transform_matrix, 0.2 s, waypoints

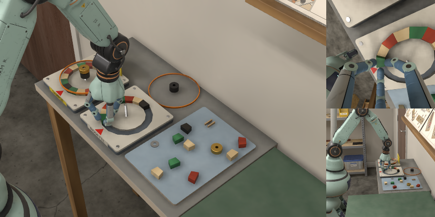R 365 113 38, -13 4 -99, 65 -75 -12, 18, tips 0 -19 146, 16 9 145, -12 7 143. Base. Camera -82 -757 1002, 43 58 -69, 80 -60 -1
matrix: 0.751 0.647 -0.135 0.365 0.656 -0.754 0.040 0.113 -0.076 -0.118 -0.990 0.038; gripper: 0.018; thumb: 0.000 -0.019 0.146; index: 0.016 0.009 0.145; middle: -0.012 0.007 0.143
base: 0.000 0.000 0.000

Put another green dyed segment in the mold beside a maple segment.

matrix: 0.752 0.649 -0.120 0.367 0.656 -0.754 0.033 0.113 -0.069 -0.104 -0.992 0.036; gripper: 0.003; thumb: 0.000 -0.015 0.144; index: 0.012 0.004 0.143; middle: -0.012 0.007 0.144
